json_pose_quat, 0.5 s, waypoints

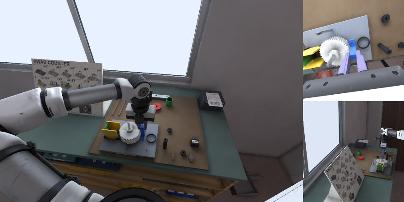R 585 -108 113, 0 -1 -100, -47 -88 1, 17. Base. Head -20 43. Camera 247 -28 596, 68 -25 -69, -34 -94 0
{"arm": {"position": [0.585, -0.108, 0.113], "rotation": [0.003, 0.971, -0.241, 0.000], "gripper": 0.017}, "base": [0.000, 0.000, 0.000], "head": [-0.350, 0.758]}

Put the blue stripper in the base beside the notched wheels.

{"arm": {"position": [0.585, -0.108, 0.108], "rotation": [0.002, 0.971, -0.241, -0.001], "gripper": 0.000}, "head": [-0.352, 0.758]}
